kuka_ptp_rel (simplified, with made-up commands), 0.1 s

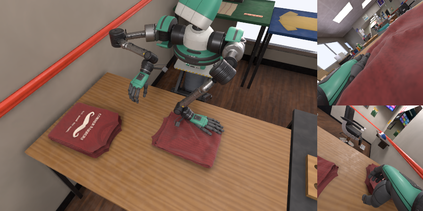R joints 99 58 -85 129 45 -84 83, 515 -156 980, 20 0 -98, 96 -17 20, 51, tips 15 14 124, 21 80 126, 4 79 125, -12 80 122, -27 82 109. L joints 109 1 -147 92 93 -97 173, 430 214 752, -1 45 -90, -1 -90 -45, 29, tips 56 -104 74, 27 -143 97, 5 -153 102, -18 -145 97, -40 -123 85. Torso joints 212. Base. Camera 1147 272 1746, -60 -30 -74, -43 90 -3

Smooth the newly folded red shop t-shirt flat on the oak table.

R: GRIP(50.6)
L: PTP_REL {A1 -0.10, A2 0.05, A3 -0.09, A4 -0.10, A5 -0.10, A6 0.09, A7 -0.06}
L: GRIP(29.7)
L: SET_thumb({thumb_x -1.7, thumb_y -0.1, thumb_z 0.0})
